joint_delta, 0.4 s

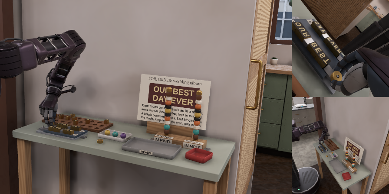R joints 101 0 -135 81 -41 78 33, 394 -14 31, -1 0 -100, -92 -38 1, 16, tips 13 25 104, 20 54 105, 5 54 105, -9 36 47, -18 35 43. Torso joints 642. Base. Camera -601 -1058 462, 84 49 -21, 51 -86 5

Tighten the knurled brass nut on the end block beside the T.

R474655560566551345826485t503518494i498488496m499489495r500499500l500500500 T499 B500500500
